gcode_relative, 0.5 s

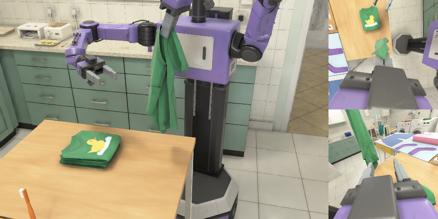R 511 -173 1068, 34 93 -14, 94 -34 0, 57. L 491 61 1254, -2 -37 -93, -99 10 -2, 7. Base. Camera 1318 470 1504, -78 -40 -49, -45 90 -2

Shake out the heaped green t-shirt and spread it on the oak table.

T2 G91 G1 X-4.0 Y-3.6 Z0.6 A10.5 B-2.2 C-15.2 S0.0
